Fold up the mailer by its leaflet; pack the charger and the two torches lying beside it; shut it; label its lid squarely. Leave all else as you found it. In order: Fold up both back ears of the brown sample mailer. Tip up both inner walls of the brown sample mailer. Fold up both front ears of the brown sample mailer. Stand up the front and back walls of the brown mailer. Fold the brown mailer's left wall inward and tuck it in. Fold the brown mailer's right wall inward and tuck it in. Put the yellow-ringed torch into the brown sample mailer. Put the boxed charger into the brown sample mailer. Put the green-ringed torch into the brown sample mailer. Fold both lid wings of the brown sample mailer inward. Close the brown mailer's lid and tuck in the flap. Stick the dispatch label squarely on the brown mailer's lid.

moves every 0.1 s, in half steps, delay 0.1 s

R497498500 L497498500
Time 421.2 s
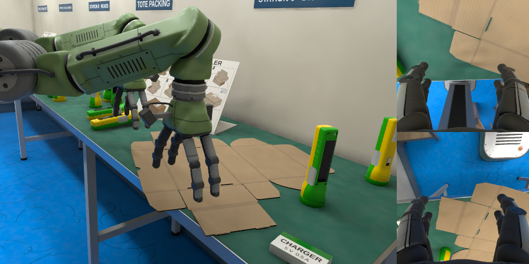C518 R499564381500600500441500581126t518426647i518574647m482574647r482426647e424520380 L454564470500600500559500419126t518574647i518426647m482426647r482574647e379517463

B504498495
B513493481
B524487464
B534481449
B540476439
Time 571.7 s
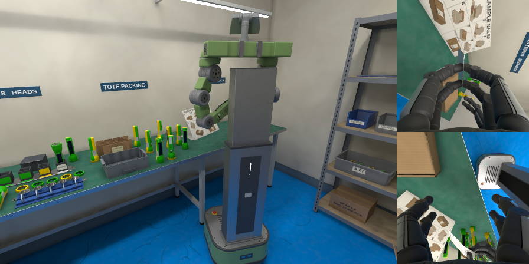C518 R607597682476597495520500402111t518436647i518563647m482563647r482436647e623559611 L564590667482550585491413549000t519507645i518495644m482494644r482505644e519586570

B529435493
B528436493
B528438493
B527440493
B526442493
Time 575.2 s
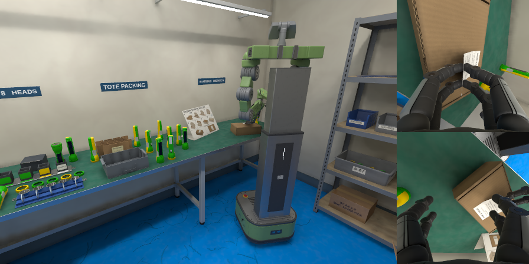C518 R653626755483597482453476415111t518436647i518563647m482563647r482436647e684567692 L631633724488582556486443581000t519507645i518495644m482494644r482505644e596588625

R447544528492522497500 L499508504475500497500
R449540512497514498500 L499510504478500496500
R450540500 L499510504480500497500
R456536492 L499506502482500497500
R473532493 L500504500488500496500
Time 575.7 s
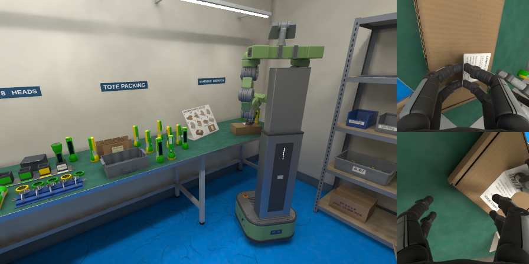C518 R639638759483596479443473422111t518436647i518563647m482563647r482436647e676564700 L631635725491592539484460591000t519507645i518495644m482494644r482505644e601587633

R492530497502502501500 L500502500496500499500
R501530498
R501526498
R501518498m500499500
hold
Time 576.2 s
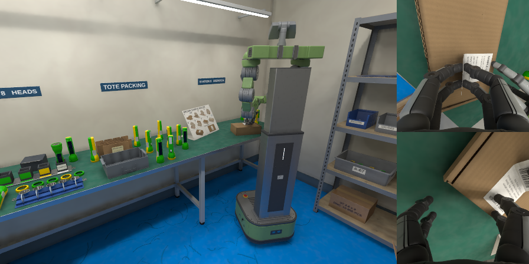C518 R638643759481596479443472423115t518436647i518567646m482567646r482436647e675563702 L631636725491593537484462591000t519507645i518495645m482494644r482505644e602587634

R499512494i500496501m500496501
Rm500495501
Ri500495502 Lt500494497i500509495m500510495r500489494
Ri500494502m500494501 L501498498500506500500t500498499i500503498m500504498r500496498
Rm500494502 L498498499500510500500t500501500i500499500m500499500r500501500
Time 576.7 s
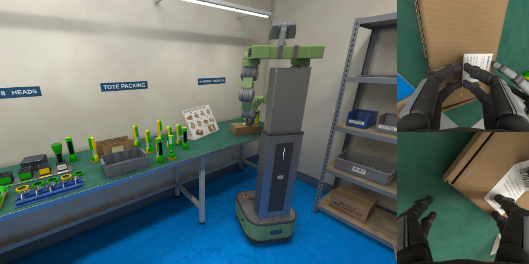C518 R638644759481596478444471423115t518436647i518567645m482567646r482436647e675563703 L631636725492593537486462592000t519507645i518494645m482494644r482506644e602587634

Ri500493502m500493502 L498496499500512500500t500502500i500499500r500501500
L500496497499514502500t500501500i500501500
Ri500492503m500492502 L499496494500520500500t500501500i500501500m500499500
L500494490500526500500t500502500i500499500m500497500r500502500
Ri500491503 L501494488502530501500t500509501i500490500m500490500r500511501
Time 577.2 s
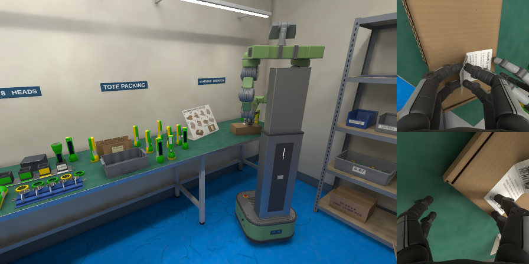C518 R638644759481596478444471423115t518436647i518567646m482566646r482436647e675563703 L631635724498593537501463593002t519509645i518491646m482491645r482508645e600587631

Rm500491503 L501494486500528500500t500504501i500494499m500495501r500507501
Ri500490503 L502494477496516499500t500508501i500489499m500491501r500510501
L503492470492506501500t500504501m500496501r500504501
Ri500488503m500491502 L505494464490500503500t500507501i500487499m500493501r500507501
Ri500485504 L505490464489496502500i500486500
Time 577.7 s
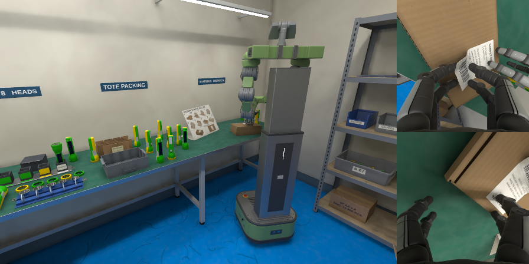C518 R638644758481595477444470423119t518436647i518571645m482567646r482436647e675563703 L632635720503594534514466593018t519518646i518484646m482483645r482518646e599587629

Ri500483504m500488502 L504472478483488502500i500492500m500496501
Ri500482504 L501460496478482503500i500501501
R504514501i500483503m500489502 L502470504483486502500i500504501
Ri500483503 L501488506
Ri500482503 L500498503497498500500
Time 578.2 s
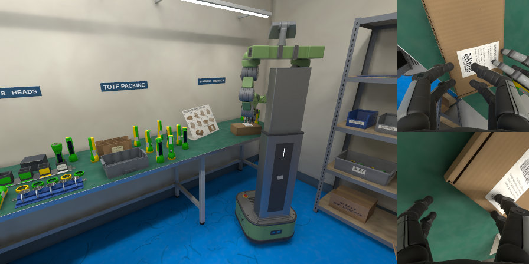C518 R638644758480595478444470423116t518436647i518568646m482566646r482436647e675563702 L632628716498598521505479598030t519522647i518476647m482478647r482522646e602584635

Ri500481504 Li500501500
Rm500488503 Li500501500
Ri500480504m500488503
Ri500480503
Ri500480503m500488503
Ri500479503 L502500501
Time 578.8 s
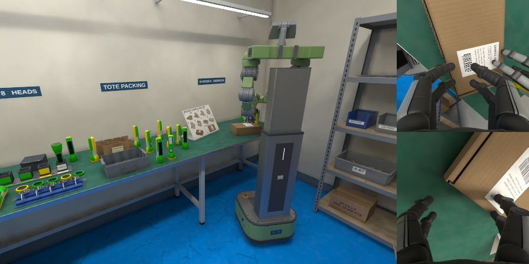C518 R638643758480595478443470423114t518436647i518566646m482565646r482436647e675563703 L632628716498598521505479598029t519522647i518477647m482478647r482522646e602584635

L503500502
Ri500479503
Ri500479503
hold
Ri500478503
R507502500m500488502
R507478500
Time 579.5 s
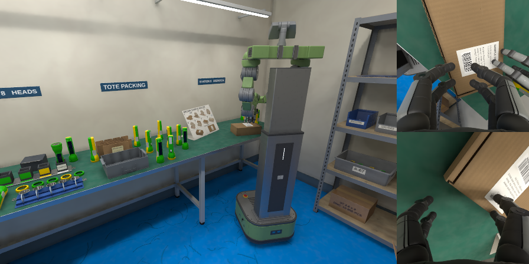C518 R638643758480595478443470423113t518436647i518565646m482564647r482436647e676563702 L633628717498598521505479598028t519522647i518477647m482478647r482522646e602584636

R522458504 L498500509496496499500
R548446506i500493501m500502500 L493500522485484496500
R562448496504494498500i500512499m500509499 L491498533476474495500
R553456475510482497500i500517498m500510498 L488498536472472494500
R541462458514472495500i500515498 L489506534477476498500
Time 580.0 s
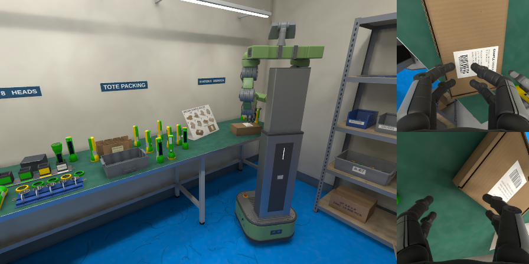C518 R648632759483597481445475420100t518436647i518552649m482559648r482436647e681567695 L631629722499600508491492599028t519522647i518477647m482478647r482522646e606581648

R534464451515468494500i500509498 L492518524488488499500
R533464449515468494500 L496530512
R533464449515470494500 L498536503
R534464451514470495500 L498536499
R536466452512468494500 L498534499
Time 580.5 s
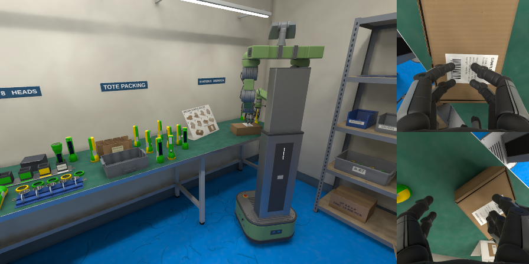C518 R657623747491599493469490406112t518436647i518564647m482564647r482436647e686571676 L630636727500600499483501599028t519522647i518478647m482478647r482522646e607581654

R536466455512468494500 L501526498
R535466453514470495500 L501516498
R535468453515470494500 Lt499504501
R535468456515470494500 Lr500503501
R537468457514470495500 Lt499505501m500499500
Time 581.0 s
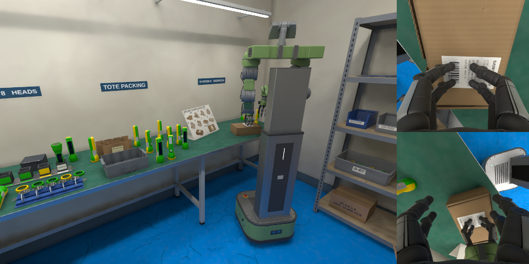C518 R667613734497600505496505400112t518436647i518564647m482564647r482436647e692571659 L630638727500600501483499599026t519520646i518477646m482478646r482521646e607582654

R538468456512470494500 L501514496t500505502r500504502
R529474464509474494500 L501506496t500505502
R514486481505486496500 L501488496t500506502
L499476512r500504502
L493476542t500501500r500501500
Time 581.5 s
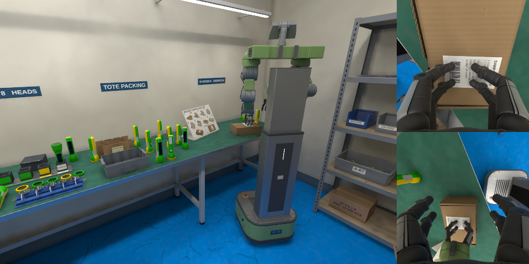C518 R674607726498599514517514402112t518436647i518564647m482564647r482436647e696570648 L630637727500600500483500599032t518525647i518477647m482477646r482524647e607581655

L489488552t500498499r500499499
L492504534t500497499r500498499
L496518515
L499524502
L500522497
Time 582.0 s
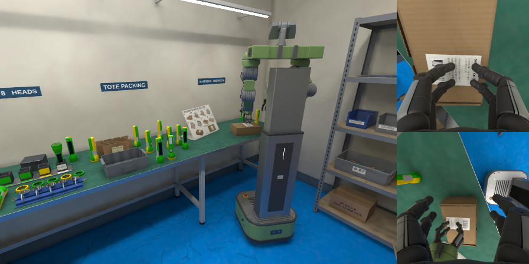C518 R674607727498599514517514402112t518436647i518564647m482564647r482436647e696570648 L628637736500600499483501599030t518523646i518478647m482477646r482523647e608579662

L499514494
Lt500501501
Lr500501501
hold
hold
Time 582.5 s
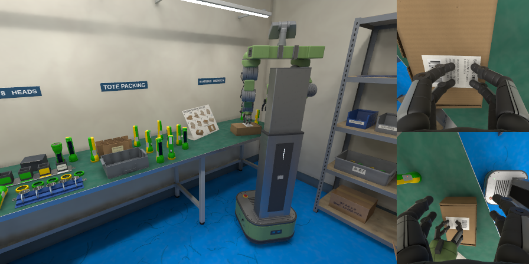C518 R674607726498599514517514402112t518436647i518564647m482564647r482436647e696570648 L628638737500600501483499599028t518522646i518477646m482477646r482521646e608579662

L500502493t500502501r500502501
L500478493
L496454492t500502501r500502501
L489440492t500501500r500501500
L471444481502500501500t500502500i500497500m500497500r500503500
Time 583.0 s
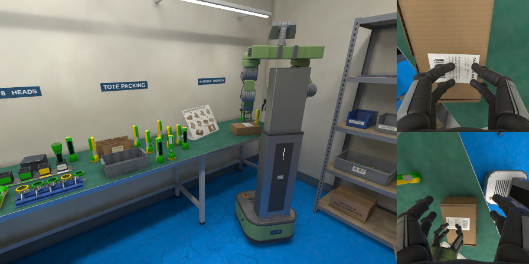C518 R674607727498599514517514402112t518436647i518564647m482564647r482436647e696570648 L627630736500600500483500599030t518524647i518477647m482477646r482523647e608578661

L444452468504500501500
L422462457506500502500t500504500i500495500m500496500r500504500
L413464453506500502500m500497500
L413464453506500502500t500504500i500496500m500496500r500503500
L415466454506500502500t500503500i500496500m500496500r500504500
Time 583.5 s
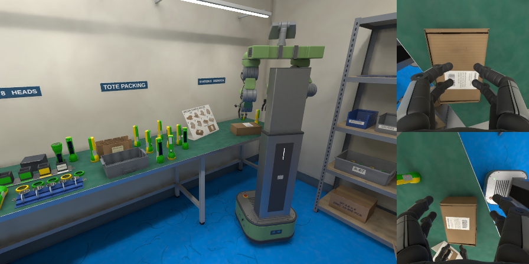C518 R674607726498599514517514402112t518436647i518564647m482564647r482436647e696570648 L608619725500600506483494598040t518528647i518472647m482472646r482528647e601578648

L415466454506500502500t500503500i500496500m500496500r500504500
L416466452506500502500t500504500i500496500m500496500r500504500
Re500498500 L416464452505500504500i500496500m500496500r500504500e493496460
L413464453505500504500t500504500i500496500m500495500r500504500
L431472462505500504500
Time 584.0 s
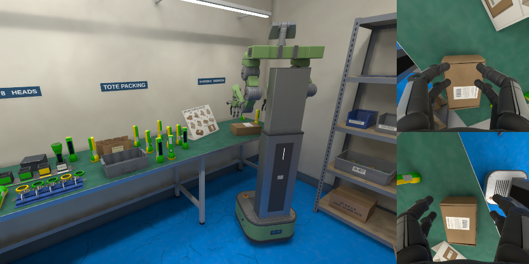C518 R674607726498599514517514402112t518436647i518564647m482564647r482436647e696570648 L585609713499599513483487598051t518533647i518467647m482467646r482533647e598576635

L464486478i500498500r500502500
Lm500499500
hold
hold
hold
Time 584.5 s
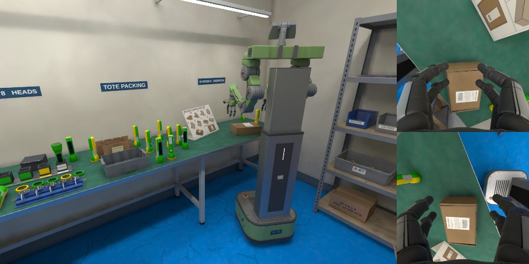C518 R674607726498599514517514402112t518436647i518564647m482564647r482436647e696570648 L580608711497599514484486598054t518535647i518465647m482464646r482535647e598575633

hold
R502498497 L499498494
hold
R501500498
hold
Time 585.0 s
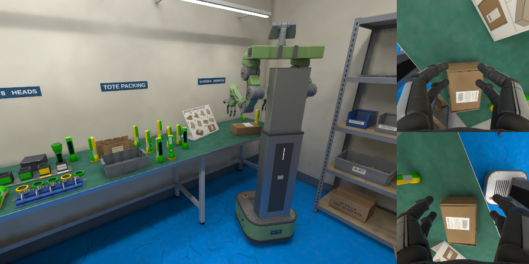C518 R674607726498599514517514402112t518436647i518564647m482564647r482436647e696570648 L580607711497599514484486598054t518535647i518465647m482464646r482535647e598575633

hold
hold
hold
hold
hold
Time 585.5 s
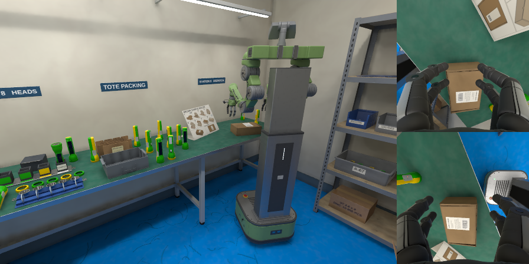C518 R674607726498599514517514402112t518436647i518564647m482564647r482436647e696570648 L580608711497599514484486598054t518535647i518465647m482464646r482535647e598575633

hold
hold
hold
hold
hold
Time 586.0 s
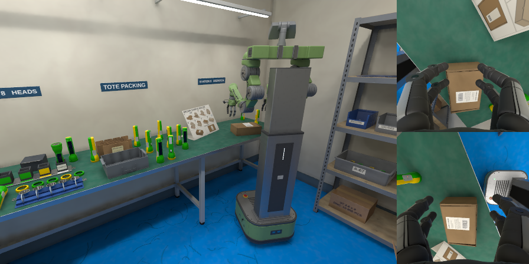C518 R674607726498599514517514402112t518436647i518564647m482564647r482436647e696570648 L580608711497599514484486598054t518535647i518465647m482464646r482535647e598575633

done
